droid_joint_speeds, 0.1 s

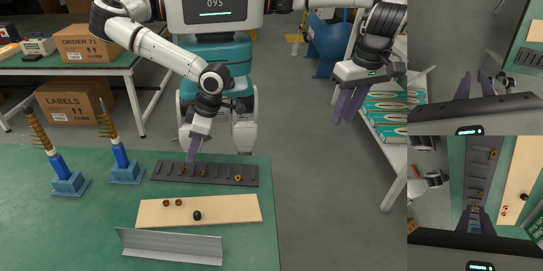R joints 97 8 -116 81 -82 85 -12, 466 -95 79, -4 -30 -95, 99 -14 0, 25. L joints 96 58 -93 95 -82 95 -131, 457 324 177, -10 -3 -99, 21 -98 0, 26. Torso joints 364. Base. Camera 1028 -31 590, -79 -3 -62, 1 100 -6

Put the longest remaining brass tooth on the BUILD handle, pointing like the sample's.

[-0.06, 0.09, -0.06, 0.07, -0.08, -0.09, 0.01, 0.80, 0.00, -0.01, 0.00, 0.00, 0.00, 0.00, 0.00, 0.80, 0.000, 0.000, 0.000, 0.00]
